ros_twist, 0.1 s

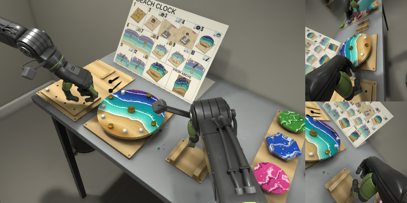R 553 -125 78, 0 0 -100, 82 57 0, 7, tips 17 31 106, 18 63 108, 6 43 74, -10 41 66, -22 39 60. L 375 199 57, 0 0 -100, -78 62 0, 8, tips 17 -30 106, 18 -64 107, 7 -44 74, -10 -41 66, -21 -39 60. Base. Camera 204 -349 571, 48 56 -68, 79 -61 6

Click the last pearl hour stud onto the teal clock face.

right_twist: {linear: {x: 0.000, y: 0.000, z: 0.000}, angular: {x: 0.00, y: 0.00, z: 0.00}}
right_gripper: {position: 0.007}
right_thumb: {thumb_x: 0.000, thumb_y: 0.000, thumb_z: 0.000}
right_index: {index_x: 0.000, index_y: 0.000, index_z: 0.000}
right_middle: {middle_x: 0.000, middle_y: 0.000, middle_z: 0.000}
right_ring: {ring_x: 0.000, ring_y: 0.000, ring_z: 0.000}
right_little: {little_x: 0.000, little_y: 0.000, little_z: 0.000}
left_twist: {linear: {x: -0.079, y: 0.234, z: -0.001}, angular: {x: -0.01, y: 0.02, z: -0.23}}
left_gripper: {position: 0.009}
left_thumb: {thumb_x: 0.000, thumb_y: 0.000, thumb_z: 0.000}
left_index: {index_x: 0.000, index_y: 0.000, index_z: 0.000}
left_middle: {middle_x: 0.000, middle_y: 0.000, middle_z: 0.000}
left_ring: {ring_x: 0.000, ring_y: 0.000, ring_z: 0.000}
left_little: {little_x: 0.000, little_y: 0.000, little_z: 0.000}
cmd_vel: {linear: {x: 0.000, y: 0.000}, angular: {z: 0.00}}
